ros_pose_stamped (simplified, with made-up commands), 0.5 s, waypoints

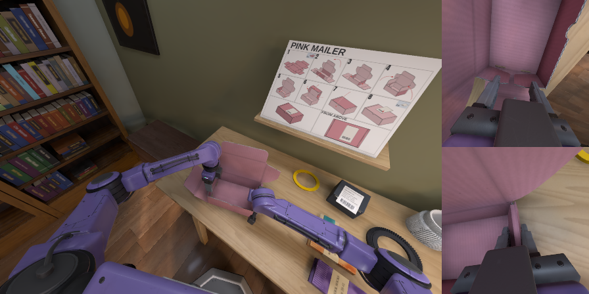R 494 -76 36, 53 -2 -85, -9 -100 -3, 26. L 490 142 83, 0 0 -100, -99 10 0, 64. Base. Camera 126 19 707, 69 15 -71, 22 -98 0
right_pose: {position: {x: 0.4943, y: -0.0760, z: 0.0360}, orientation: {x: -0.960, y: 0.047, z: -0.277, w: 0.003}}
right_gripper: {position: 0.0260}
left_pose: {position: {x: 0.4897, y: 0.1425, z: 0.0829}, orientation: {x: 0.669, y: -0.743, z: 0.000, w: 0.003}}
left_gripper: {position: 0.0640}
base: {forward: 0.0000, left: 0.0000, turn_left: 0.000}

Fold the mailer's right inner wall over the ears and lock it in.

right_pose: {position: {x: 0.4966, y: -0.0748, z: 0.0348}, orientation: {x: -0.959, y: 0.047, z: -0.278, w: 0.001}}
right_gripper: {position: 0.0238}
left_pose: {position: {x: 0.4909, y: 0.1419, z: 0.0818}, orientation: {x: 0.669, y: -0.743, z: -0.001, w: 0.003}}
left_gripper: {position: 0.0641}
base: {forward: 0.0000, left: 0.0000, turn_left: -0.001}
